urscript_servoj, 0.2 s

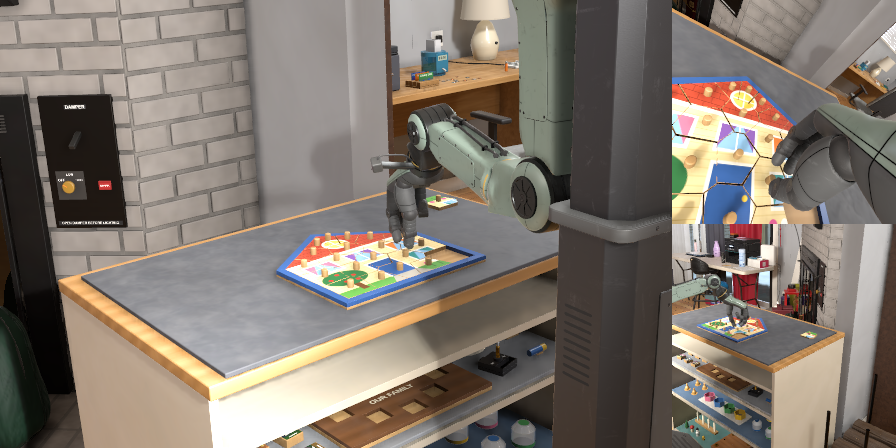R joints 9 -10 111 -8 -65 12, 506 -73 63, 0 0 -100, 94 -35 0, 16, tips 19 39 149, 31 74 150, 9 74 150, -13 48 80. Torso joints 797. Base. Camera -801 851 615, 82 -48 -31, -52 -85 -5
servoj([0.1558, -0.1774, 1.9401, -0.1338, -1.1271, 0.2175])
rq_move(220)
set_thumb([0.019, 0.039, 0.149])
set_index([0.031, 0.074, 0.150])
set_middle([0.009, 0.074, 0.150])
set_ring([-0.013, 0.048, 0.080])
set_torso([0.797])
set_base([0.000, 0.000, 0.0000])

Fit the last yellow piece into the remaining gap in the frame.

servoj([0.1742, -0.1282, 1.9202, -0.1648, -1.1639, 0.2674])
rq_move(212)
set_thumb([0.019, 0.037, 0.149])
set_index([0.031, 0.075, 0.151])
set_middle([0.009, 0.075, 0.150])
set_ring([-0.013, 0.049, 0.079])
set_base([0.000, 0.000, 0.0005])
